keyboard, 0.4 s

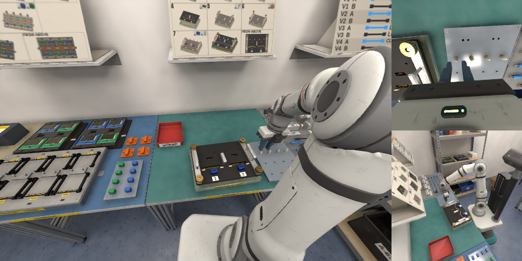R 326 481 398, 0 100 0, 99 1 16, 24. Base. Camera 549, 0 68 73, 100 0 0

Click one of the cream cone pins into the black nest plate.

> f6
